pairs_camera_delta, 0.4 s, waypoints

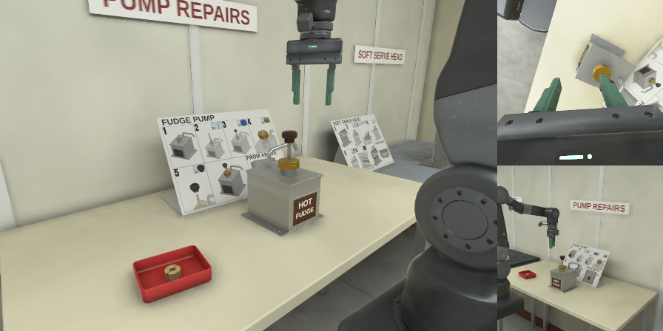R 140 -146 659, 1 96 29, -94 -9 33, 58. Base. Camera 373, -1 -96 -28

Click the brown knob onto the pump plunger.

position x=+11 y=-7 z=-27 rotation rx=-0.4 ry=+0.1 rz=-0.2 grip=+51 | base forward=+0 left=+0 turn_left=+0.0
